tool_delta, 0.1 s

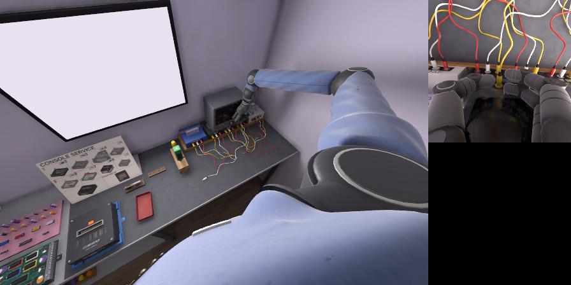R 205 772 817, -5 99 9, -88 0 -48, 16, tips 0 -20 159, 15 18 160, -15 19 161. Base. Head -29 52. Camera 926, 0 79 62, 100 0 0

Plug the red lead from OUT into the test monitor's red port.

R531503478500500491501t500500500i500500500m500501500 B500500500 E499500
